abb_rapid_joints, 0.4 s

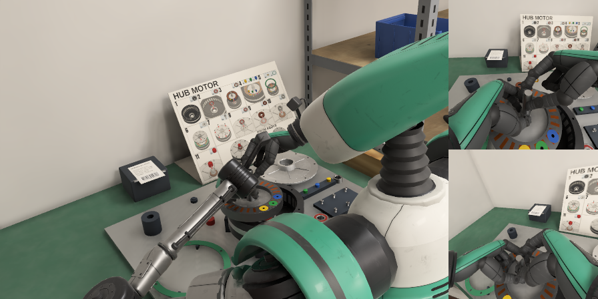R joints 46 43 -30 120 69 -65 58, 485 -34 186, -14 73 -67, 98 18 -1, 8, tips 14 34 124, 22 57 126, 7 58 125, -10 43 56, -22 41 51. L joints 69 40 -65 126 36 -73 103, 481 -28 141, 11 -60 -79, -98 -18 0, 13, tips 14 -34 124, 24 -62 125, 3 -62 125, -10 -43 56, -22 -42 51. Torso joints 237. Base. Camera -276 483 742, 76 -45 -46, -55 -83 -9
T_ROB_R: MoveAbsJ [46.1,42.5,-29.7,120.3,69.0,-65.1,57.6], vmax, fine, tool0;
T_ROB_R: g_MoveTo 8.4;
T_ROB_R: Set_thumb [14.3,33.9,123.7];
T_ROB_R: Set_index [22.1,56.8,125.6];
T_ROB_R: Set_middle [7.5,57.9,124.6];
T_ROB_R: Set_ring [-10.1,42.9,55.6];
T_ROB_R: Set_little [-22.0,41.4,50.7];
T_ROB_L: MoveAbsJ [68.5,40.0,-65.1,126.3,36.0,-72.9,102.6], vmax, fine, tool0;
T_ROB_L: g_MoveTo 13.2;
T_ROB_L: Set_thumb [13.7,-33.7,124.1];
T_ROB_L: Set_index [23.6,-61.9,124.9];
T_ROB_L: Set_middle [3.0,-61.9,124.9];
T_ROB_L: Set_ring [-10.0,-42.7,55.7];
T_ROB_L: Set_little [-21.8,-41.7,50.9];
Set_torso [237.4];
Set_base [0.0,0.0,0.0];

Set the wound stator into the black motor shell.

T_ROB_R: MoveAbsJ [46.9,42.6,-29.4,120.6,69.5,-65.7,58.1], vmax, fine, tool0;
T_ROB_R: g_MoveTo 0.0;
T_ROB_R: Set_thumb [21.2,73.2,102.2];
T_ROB_R: Set_index [19.4,34.3,114.8];
T_ROB_R: Set_middle [4.4,38.4,114.3];
T_ROB_R: Set_ring [-10.4,42.5,55.7];
T_ROB_R: Set_little [-21.6,41.5,50.6];
T_ROB_L: MoveAbsJ [69.1,40.0,-64.3,126.7,37.1,-73.6,102.6], vmax, fine, tool0;
T_ROB_L: g_MoveTo 0.5;
T_ROB_L: Set_thumb [22.1,-73.8,102.0];
T_ROB_L: Set_index [20.2,-42.1,116.9];
T_ROB_L: Set_middle [4.7,-41.4,114.5];
T_ROB_L: Set_ring [-10.3,-42.4,55.6];
T_ROB_L: Set_little [-21.4,-41.6,51.0];
Set_base [0.0,0.2,0.0];
